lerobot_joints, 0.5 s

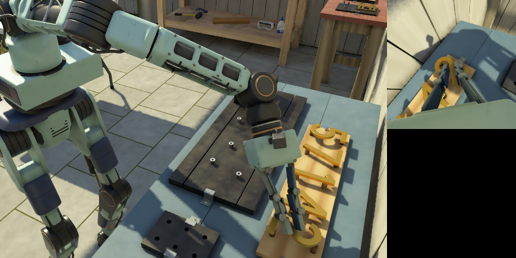R joints 10 76 50 64 73 -59 98, 812 56 63, 60 -35 -72, -51 -86 -1, 16. Torso joints 427. Base. Camera 940 -419 633, -51 62 -60, 78 63 0
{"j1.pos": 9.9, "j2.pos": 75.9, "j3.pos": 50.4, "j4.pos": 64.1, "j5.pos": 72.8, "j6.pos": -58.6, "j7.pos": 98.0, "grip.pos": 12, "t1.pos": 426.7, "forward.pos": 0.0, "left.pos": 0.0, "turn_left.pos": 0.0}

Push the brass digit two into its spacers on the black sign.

{"j1.pos": 9.7, "j2.pos": 71.3, "j3.pos": 51.9, "j4.pos": 71.1, "j5.pos": 73.6, "j6.pos": -62.5, "j7.pos": 101.8, "grip.pos": 0, "t1.pos": 427.0, "forward.pos": -0.1, "left.pos": 0.1, "turn_left.pos": 0.0}
